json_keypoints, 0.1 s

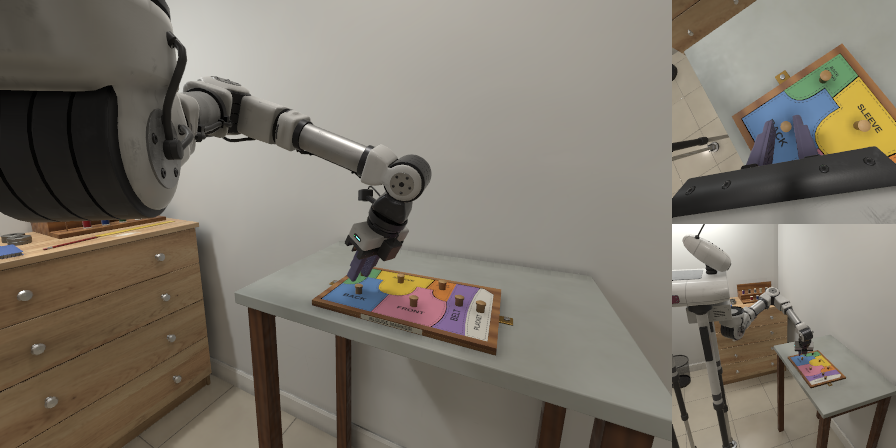R 652 21 58, 12 48 -87, 97 -23 0, 26. Base. Camera 167 -293 282, 77 60 -21, 61 -79 -1
{"arm": {"points": [637.7, -37.0, 162.3, 629.3, 26.4, 58.2, 673.7, 15.8, 58.2]}, "base": [0.0, 0.0, 0.000]}

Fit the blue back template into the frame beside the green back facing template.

{"arm": {"points": [631.6, -35.7, 179.5, 609.1, 34.2, 75.4, 690.7, 8.0, 75.4]}, "base": [-0.1, 0.0, 0.000]}
